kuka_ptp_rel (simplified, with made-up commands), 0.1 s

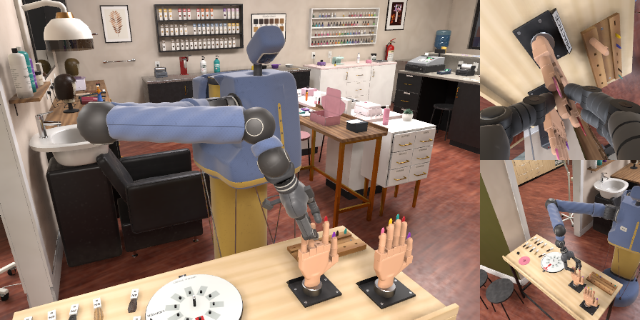R joints 112 59 -104 111 -64 28 9, 719 -247 226, 3 50 -87, -79 55 29, 20, tips 0 -16 177, 15 14 179, -15 39 178. Torso joints 660. Base. Camera 1357 -831 767, -81 45 -36, 50 87 -2

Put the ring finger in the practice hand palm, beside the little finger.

GRIP(5.1)
